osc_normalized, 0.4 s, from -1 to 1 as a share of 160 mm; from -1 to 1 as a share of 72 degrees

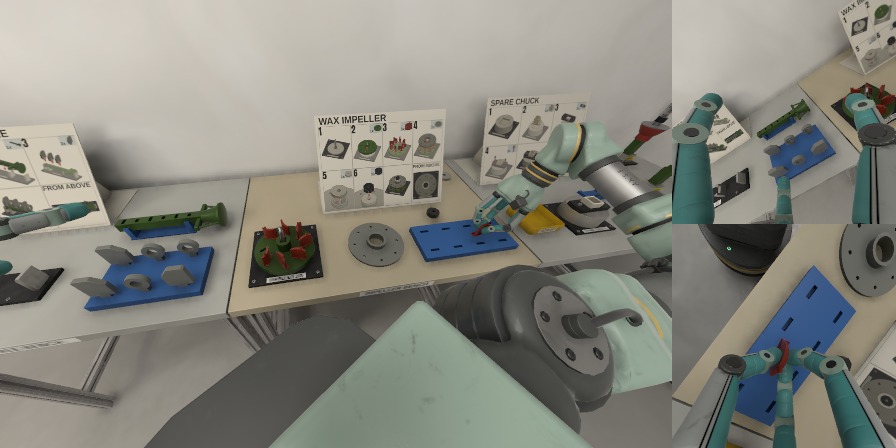R 154 -617 89, 18 28 -94, 93 -36 7, 4, tips 0 -11 146, 7 6 145, -7 5 146. L 465 123 349, 73 -56 -40, -61 -79 0, 142, tips 0 82 147, 71 -41 147, -71 -41 147. Base. Head -40 46. Camera 84 -53 519, 54 -44 -72, -64 -77 0

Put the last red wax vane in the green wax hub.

[0.387, 0.521, 0.052, -0.166, -0.088, 0.471, 1.00, 0.000, 0.000, 0.000, 0.006, -0.007, 0.000, -0.007, -0.007, -0.005, 0.000, 0.000, 0.000, 0.000, 0.000, 0.000, -1.00, 0.000, 0.000, 0.000, 0.000, 0.000, 0.000, 0.000, 0.000, 0.000, 0.000, 0.000, 0.000, 0.000, 0.000]
